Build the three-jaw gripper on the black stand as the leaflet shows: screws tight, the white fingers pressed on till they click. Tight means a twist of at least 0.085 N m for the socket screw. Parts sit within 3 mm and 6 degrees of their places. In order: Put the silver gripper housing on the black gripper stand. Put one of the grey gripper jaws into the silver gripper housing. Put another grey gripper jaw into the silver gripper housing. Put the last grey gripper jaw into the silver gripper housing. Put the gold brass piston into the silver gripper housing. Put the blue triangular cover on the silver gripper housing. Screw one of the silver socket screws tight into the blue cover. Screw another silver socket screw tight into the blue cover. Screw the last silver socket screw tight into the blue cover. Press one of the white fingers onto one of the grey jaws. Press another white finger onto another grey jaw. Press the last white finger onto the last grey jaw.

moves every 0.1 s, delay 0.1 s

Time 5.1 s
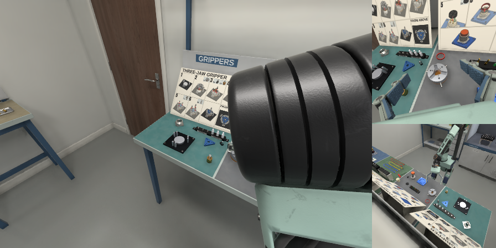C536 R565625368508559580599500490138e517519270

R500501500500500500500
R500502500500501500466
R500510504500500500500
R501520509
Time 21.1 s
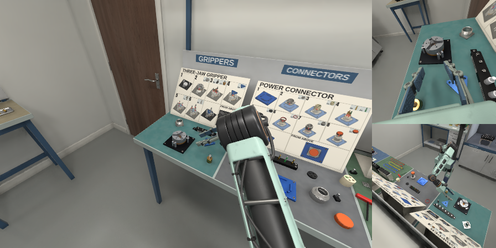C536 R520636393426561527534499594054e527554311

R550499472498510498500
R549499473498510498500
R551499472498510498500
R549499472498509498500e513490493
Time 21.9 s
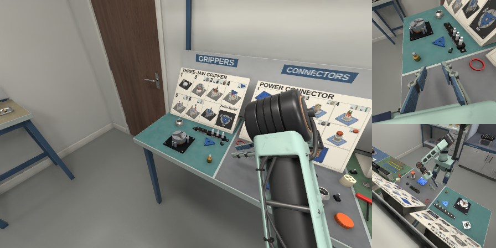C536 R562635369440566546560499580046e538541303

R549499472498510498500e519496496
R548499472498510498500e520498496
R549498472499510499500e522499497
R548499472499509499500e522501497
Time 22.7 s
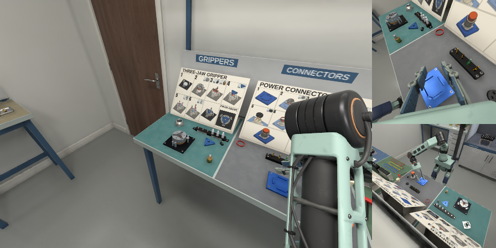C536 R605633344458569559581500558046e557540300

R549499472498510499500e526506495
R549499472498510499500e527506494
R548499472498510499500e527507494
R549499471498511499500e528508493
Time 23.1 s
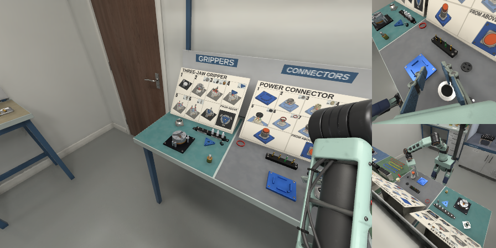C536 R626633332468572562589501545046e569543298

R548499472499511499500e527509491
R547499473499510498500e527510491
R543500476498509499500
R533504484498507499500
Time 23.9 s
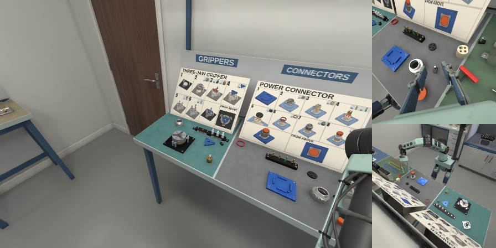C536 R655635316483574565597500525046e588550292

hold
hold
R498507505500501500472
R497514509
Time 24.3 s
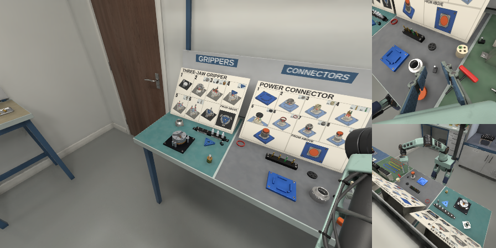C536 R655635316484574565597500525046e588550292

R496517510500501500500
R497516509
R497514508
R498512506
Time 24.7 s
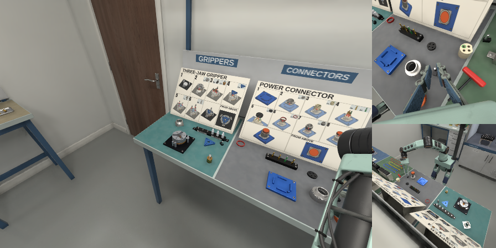C536 R653642321484574565597500524018e587553294

R498510506
R499509506
R499506503
R500502500
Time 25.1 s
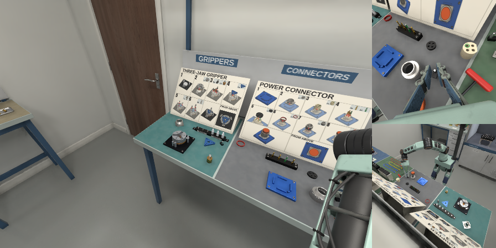C536 R653646323484574565597500524018e587555296

hold
R500500500500500500482
R500500500e499503503
hold
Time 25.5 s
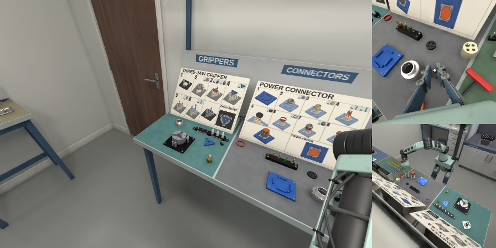C536 R653646323484574565597500524011e587555296

hold
hold
hold
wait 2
R500491500
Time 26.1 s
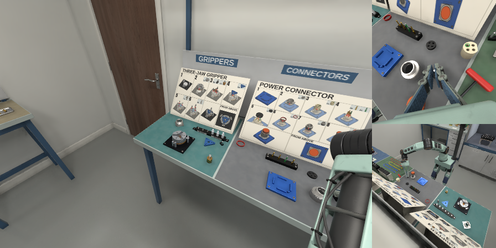C536 R653646323484574565597500524007e587556297

R500482500
R500478500
R500481500
R500488500
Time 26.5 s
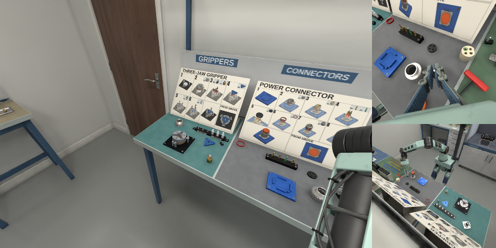C536 R653640323484574565597500523007e586553295

hold
hold
hold
hold
R495490503
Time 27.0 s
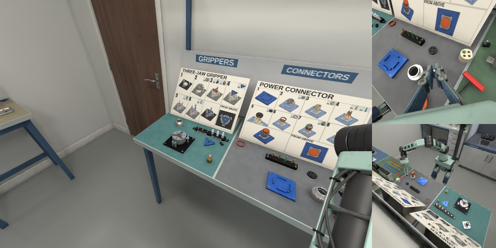C536 R653637323484574565597500524007e585551295

R488480507500501500500
R474479513500502500500
R463485519500502500500e459479506
R456491524500502500500e454480506
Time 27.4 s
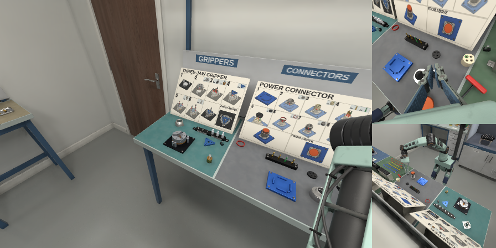C536 R645630327486574566598500521007e573543296

R453494525500502500500e453481503
R453495525500503500500e453482500
R451496526500503501500e453483496
R452497525500502501500e456484493
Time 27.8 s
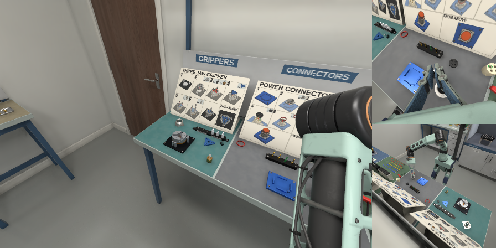C536 R627628337489574566598499518007e557536297

R452497525500502501500e456486490
R451496526500502500500e456487487
R452496526500502500500e458488485
R452496526501503500500e461489484
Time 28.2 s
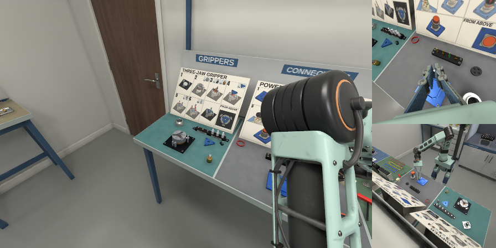C536 R606627348491575566599500514007e537530292

R452496525501503501500e462492483
R451496525500502501500
R452497525500502500500
R452496526501503500500
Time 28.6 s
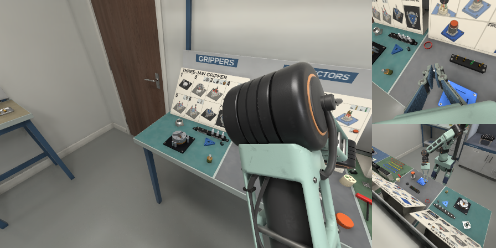C536 R585625359493575566599500510007e520526285

R450496526501503500500e468500483
R450496526e469503486
R451497525500502500500e472504487
R451497525501503501500e474505487
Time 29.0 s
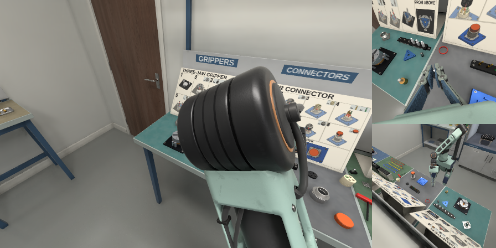C536 R564624370496574567600500506007e507526278

R451496525501503501500e475507489
R450496526501502500500e475510491
R451497525500502500500e476511493
R451497525500503500500e475514495
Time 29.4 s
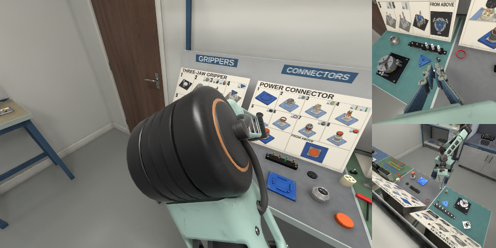C536 R543623381499574567600500502007e495529273

R451496525501503500500e475517497
R451496525501502501500e474520499
R450497525501502501500
R450497524500502500500
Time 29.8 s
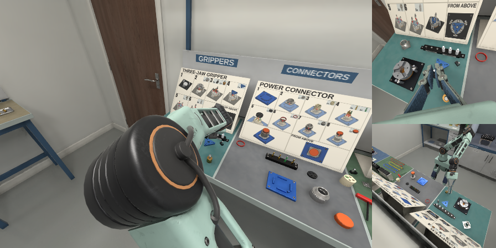C536 R522621392502574567600500497007e484537272

R452497523500503500500
R454500523501503501500
R457505522501502501500
R464511518501501500500
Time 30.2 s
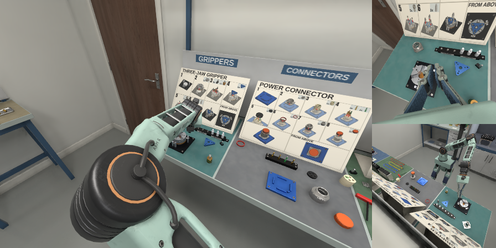C536 R501621403505575566600500493007e474550274

R470516515501501500500
R481520510
R491520505
R498512501500500501500
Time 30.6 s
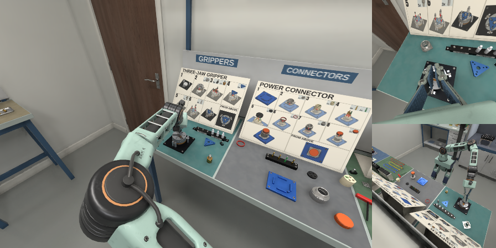C536 R488627410507574567600499491007e469561277

hold
hold
R501500500
hold
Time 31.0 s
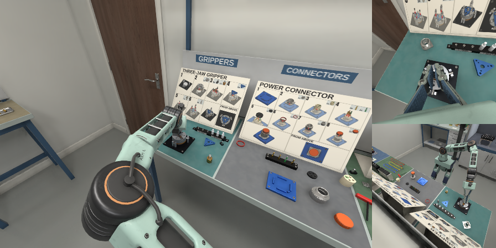C536 R488631410506574567600500491007e469562278

R500500500
R499501500
R499505499500501500500
R499510498500502500500
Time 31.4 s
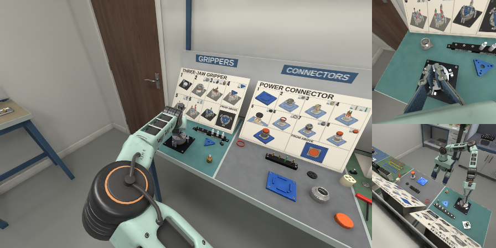C536 R488631410506574567600500491007e469562278

R500511499e496509500
R501510501
R503506504
R504502507
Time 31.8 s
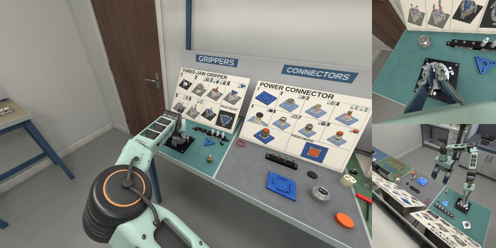C536 R488635410507574566599500489007e467565278

R505500508
R505500508
R505500508
R505501507
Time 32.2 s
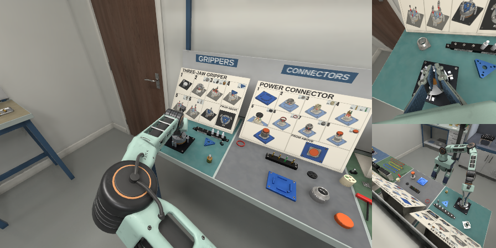C536 R490635413507574566599500489007e469566282

R503502505
R501503502
R500502500
hold
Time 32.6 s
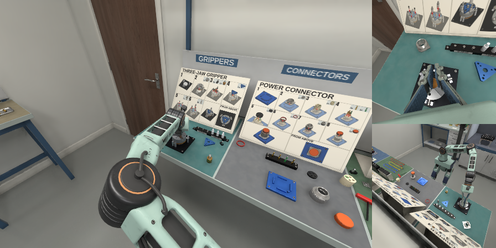C536 R491636415507574567599500489007e470567284

hold
R500502500500500500515
R500502500500500500511
hold
hold
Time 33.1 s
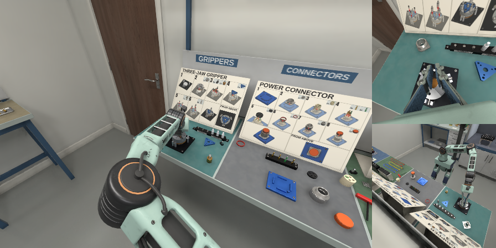C536 R491637415507574567599500489015e470567284

R500499500
hold
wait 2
R501495492
R505489483500499500500
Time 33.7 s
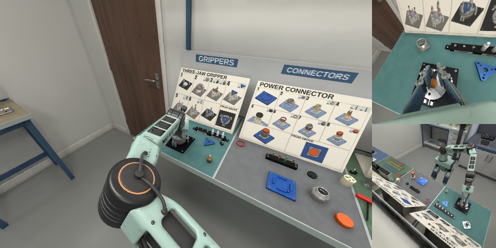C536 R491636415507574567599500489018e470567284

R518489479502497500500
R533495481503495499528e514465491
R544499483504494499500e523463498
R547501484504494500500e525469503
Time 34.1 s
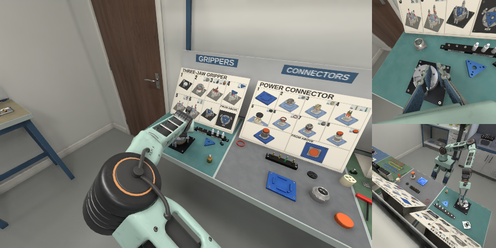C536 R499633407504572569600500494019e473555278

R548502483504493500500e519482506
R547502484504493499500e511494508
R546501485504493499500e509501512
R546502485504493500500e511504516
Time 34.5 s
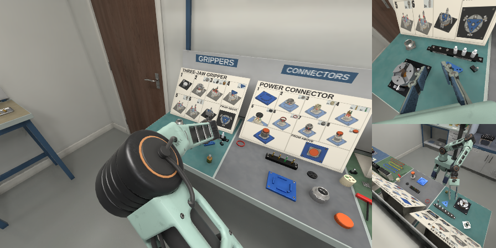C536 R519634399497567574600500503046e481547280

R547502484504493500500e515504520
R545501485504493500500e519504523
R544502486504493500500e523503525
R540504487503494500500e525505526
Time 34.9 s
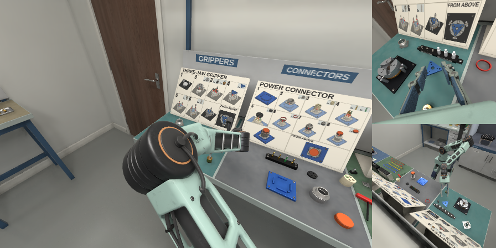C536 R538634393489562578599500514046e487548288

R529507493502496501500e520508522
R518509499501497501500
R508506501
hold
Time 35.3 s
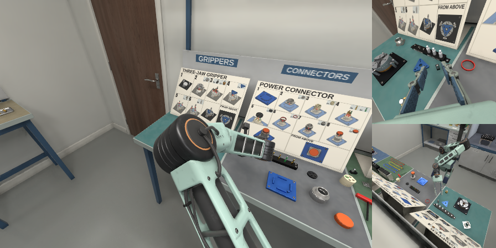C536 R551636389483559579598500521046e496551298

hold
hold
hold
R500506507501501500472
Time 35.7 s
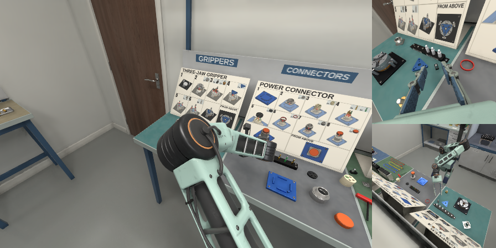C536 R552637389483559579598500521046e496552298

R499512514501502500500
R499515516500502499500
R499513514
R499511511
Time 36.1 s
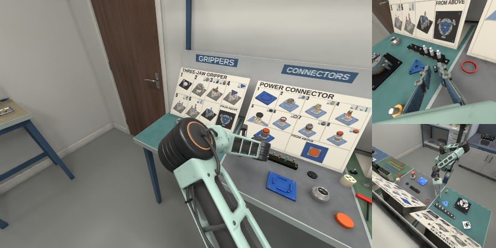C536 R552642395485559580598499519018e496556301

R499511509
R498510508
R499509507
R499505504
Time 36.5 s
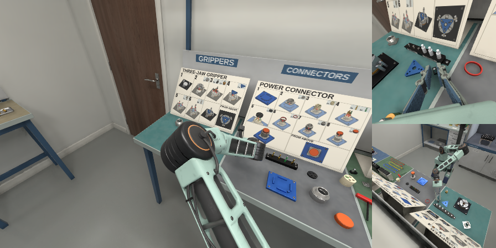C536 R551646399485559580598499519018e497560304

hold
hold
R500500500500500500482
hold
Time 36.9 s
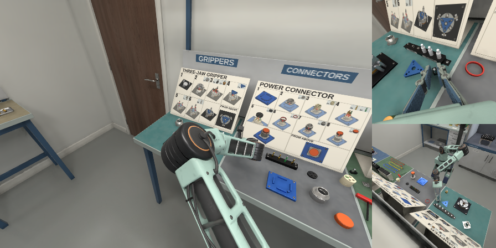C536 R551647399485559580598499519018e497561304

hold
hold
hold
hold
